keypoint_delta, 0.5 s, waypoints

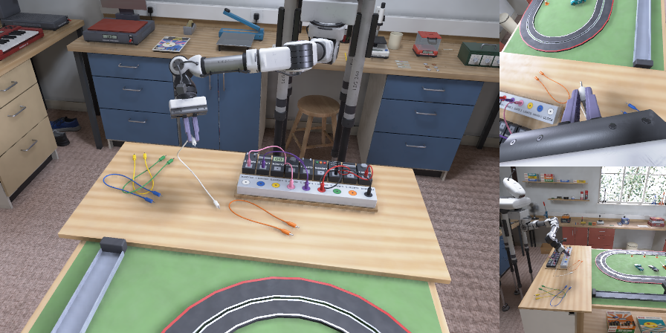R -158 640 1033, 19 74 -65, -96 1 -27, 11. Base. Camera 890, 1 58 81, 100 -2 0

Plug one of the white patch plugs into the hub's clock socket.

R501342529464510499484510511 B500500500
